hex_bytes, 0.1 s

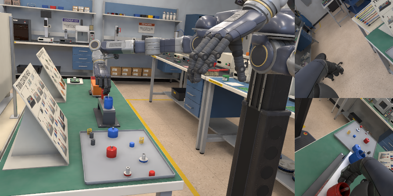R -191 335 1326, 1 100 0, 44 0 -90, 26, tips 15 24 124, 24 66 125, 6 65 125, -10 40 63, -21 39 57. L 154 87 552, 0 100 0, 96 0 27, 96, tips 15 12 123, 21 -106 124, 4 -106 125, -13 -107 122, -28 -104 102. Base. Camera 1314, 2 26 97, 100 -8 0

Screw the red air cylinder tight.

7FE80180C80E7E791CE198008008008008008008008008008017FF7F0800800800800800800800800800000800800800800800800800800800800800800800800800800800800
